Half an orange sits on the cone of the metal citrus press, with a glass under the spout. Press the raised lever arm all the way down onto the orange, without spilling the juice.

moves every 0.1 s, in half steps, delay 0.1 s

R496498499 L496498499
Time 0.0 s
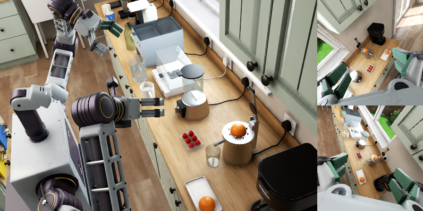C541 R473653422538563568592480467112e455693318 L443650513572564474460508409112e368687587

R506504508
R519514524501504498500
R536528543502506499500
R551544559504510499500
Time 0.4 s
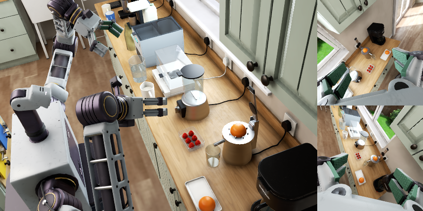C541 R476655425540562568592479466112e456693319 L442650513572564474460508409112e368687587

R559552567505512497500
R559554567505512497500
R557556565504514499500
R555556564504516499482
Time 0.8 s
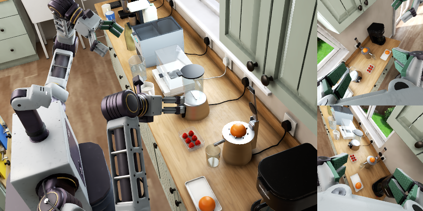C541 R489667440546560566588480457112e461695324 L443651514572564474460508408112e368687587

R557558565507516498500e527506532
R558558563507516498500
R560558563506518500500
R560554563506520500500
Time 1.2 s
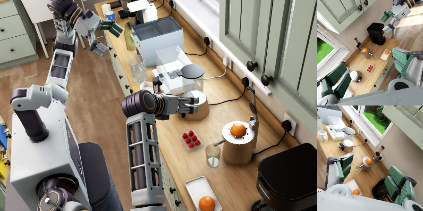C541 R504682456555557561581482445094e470697333 L442650514572564474460508408112e368687587

R562556564506522500500
R562554562506522500481
R565552561506522500500
R567550561508522500500
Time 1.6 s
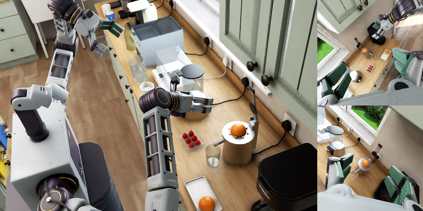C541 R519694470563556554571485432082e477700346 L443651514572564474461508408112e368687587

R567548561508524502500e529506572
R571546560508526502500
R573540561508526500500
R573538559508526502500
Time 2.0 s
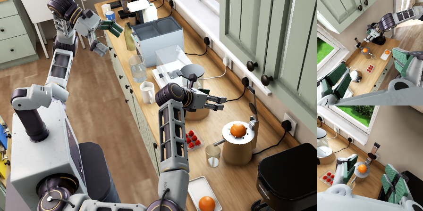C541 R535705484571555544558490419075e483701363 L443650514572564474461508408112e368687587

R577534560508528502500
R580530558510530503500
R575524553510528503500
R565516542506524502500
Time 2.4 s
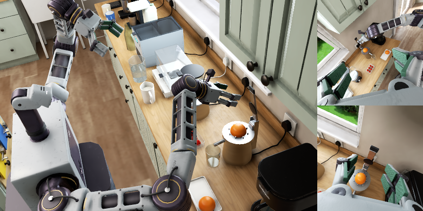C541 R553713497577555532540497408075e486704383 L443651514572564474461508408112e368687587

R552508530506518500500 L497496495
R538502520506514500500
R524498511504510499500
hold
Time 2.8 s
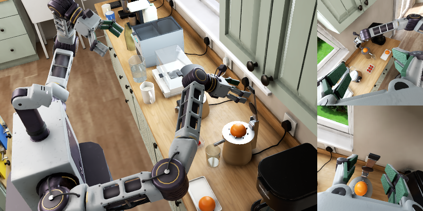C541 R562715504580555524529500404075e485704395 L443650514572564474460508408112e368687587

hold
hold
hold
hold
hold
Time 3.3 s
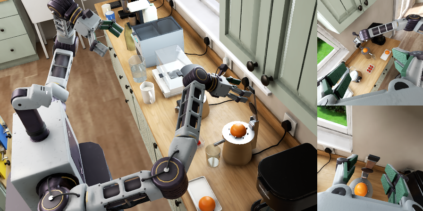C541 R562714503580554524529500404075e485704395 L443650514572564474460508408112e368687587

R497494495
R498494493
hold
hold
hold
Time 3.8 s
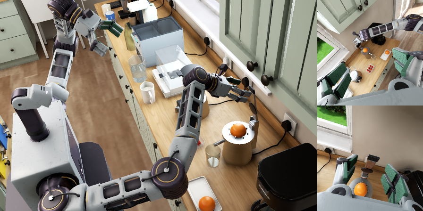C541 R562714503580554524529500404075e485704395 L443650514572564474460508409112e368687587

R525500500500498500500
R548504505500498500485
R556506509
R551504509
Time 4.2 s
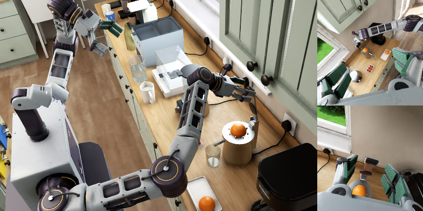C541 R567715504580555525530500405074e484704398 L442650514572564474460508408112e368687587

R537502508
R522498504
R507496498
R499496496
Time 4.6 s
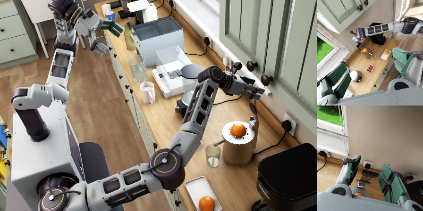C541 R577716506580555525530500405060e483704404 L443651514572564474460508408112e368687587

R497498495500500500460
R499498496500500500460
R499496498500500500460
R499496498500500500460
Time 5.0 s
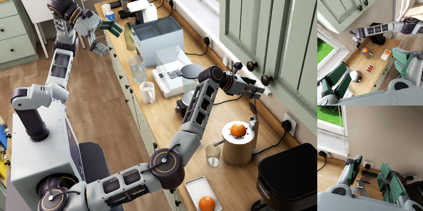C541 R577716506580555525530500405036e483704405 L442650514572564474460508409112e368687587

R497496495500500500490
R497496495500500500490
R495498495500500500490
R484500490
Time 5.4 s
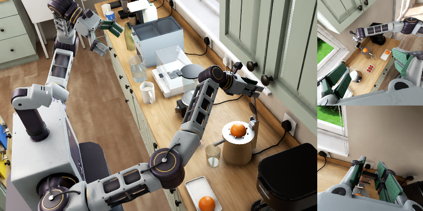C541 R576716506580555525530500405035e483704405 L443650514572564474460508408112e368687587

R469504485
R450512478
R434522474499500504500e509506459
R429534473498498506500
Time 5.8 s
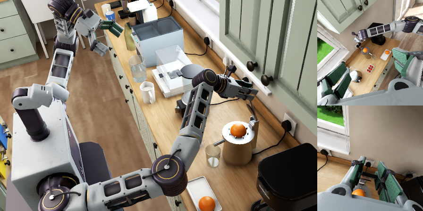C541 R569718504581553525530500405035e484705399 L443650514572564474460508409112e368687587

R431542473
R436548475498500506500
R440556478496500507500
R444564479
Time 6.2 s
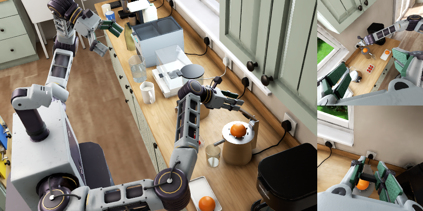C541 R553729499579555525530500405035e486710386 L443650514572564474460508409112e368687587

R451568481
R459570483499500504500
R467570485
R474568487499500504500e500524494
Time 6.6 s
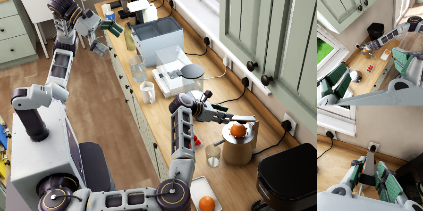C541 R544744496579556525530500405035e486717381 L442650514572564474460508409112e368687587

R480562491
R487552493499500504500
R491546494
R495534495
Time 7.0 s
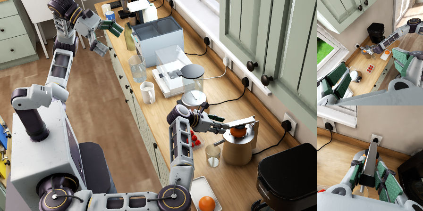C541 R541756495578557525530500405035e486721380 L443650514572564474460508409112e368687587

R497524495497500503500
R499516496
R499516496
hold
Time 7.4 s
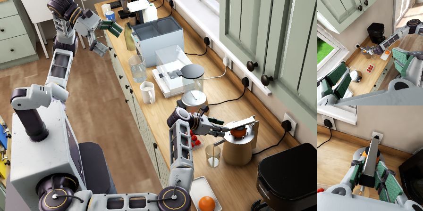C541 R541758495578558525530500405035e486722381 L442650514572564474460508409112e368687587

hold
hold
R499514496
hold
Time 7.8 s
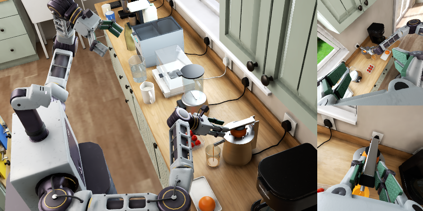C541 R541759495578558525530500405035e486722381 L442650514572564474460508409112e368687587

hold
hold
hold
hold
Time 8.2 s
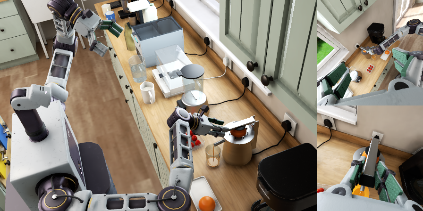C541 R541759495578558525530500405035e486722381 L442650514572564474460508409112e368687587

hold
hold
hold
R499514496499500502500
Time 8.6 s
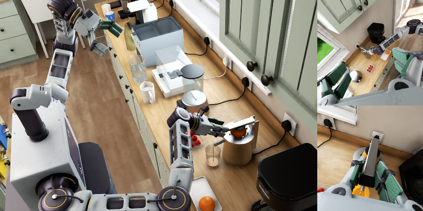C541 R541759495578558525530500405035e486722381 L442650514572564474460508409112e368687587

hold
hold
hold
hold
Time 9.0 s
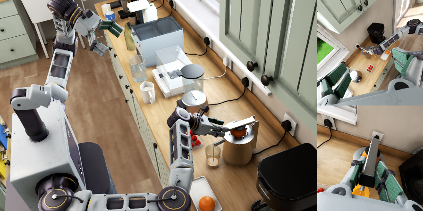C541 R541759495578558525530500405035e486722381 L442650514572564474460508409112e368687587

hold
hold
hold
hold
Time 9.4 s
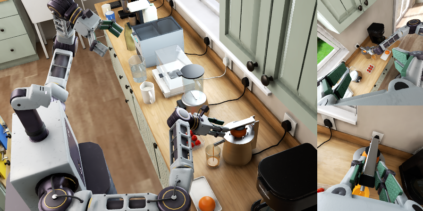C541 R541759495578558525530500405035e486722381 L442650514572564474460508409112e368687587

hold
hold
hold
hold
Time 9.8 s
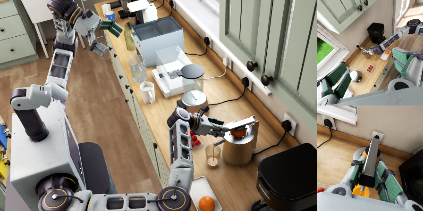C541 R541759495578558525530500405035e486722381 L442650514572564474460508409112e368687587

hold
hold
hold
hold
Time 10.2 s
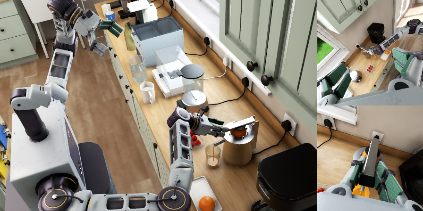C541 R541759495578558525530500405035e486722381 L442650514572564474460508409112e368687587

hold
hold
hold
hold
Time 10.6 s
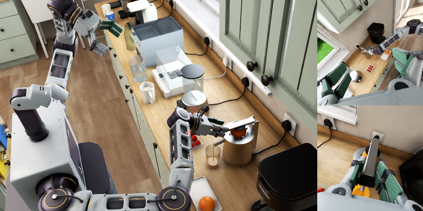C541 R541759495578558525530500405035e486722381 L442650514572564474460508409112e368687587

hold
R499508496499500502515
R499502496499500502527
R499500496
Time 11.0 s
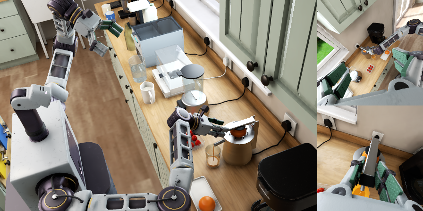C541 R541760495577559524530500405040e486722381 L442650514572564474460508409112e368687587

hold
hold
R495490497500500500513
R489470495
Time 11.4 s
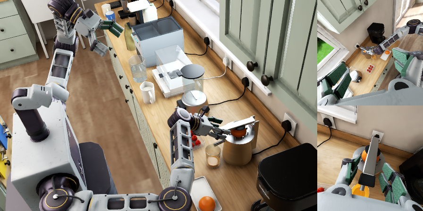C541 R541759495577559525530500405064e486723380 L443650514572564474460508409112e368687587

R482448489
R478426480
R476410475e502458484
R477404469
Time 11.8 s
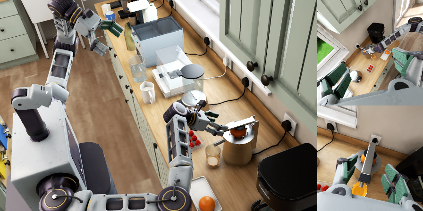C541 R537747492577559525530500405075e486719378 L443650514572564474460508409112e368687587

R483410464
R488424466
R493446473
R496472484
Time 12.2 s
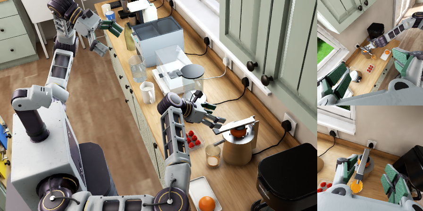C541 R534730486577559525530500405075e486711372 L442650514572564474460508409112e368687587

hold
R499496498
hold
hold
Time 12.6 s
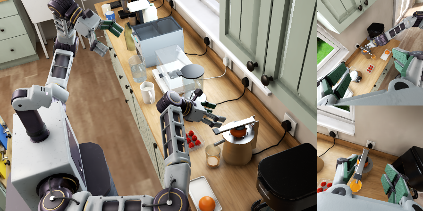C541 R534728485577559524530500405075e486709371 L443650514572564474460508409112e368687587

hold
hold
hold
hold
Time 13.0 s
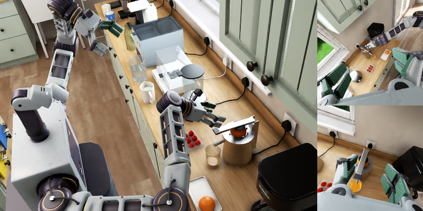C541 R534728485577559524530500405075e486709371 L442650514572564474460508409112e368687587

hold
hold
hold
hold
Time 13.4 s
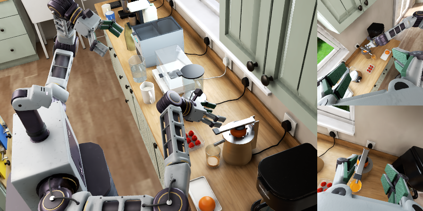C541 R534728485577559524530500405075e486709371 L443650514572564474460508409112e368687587

done
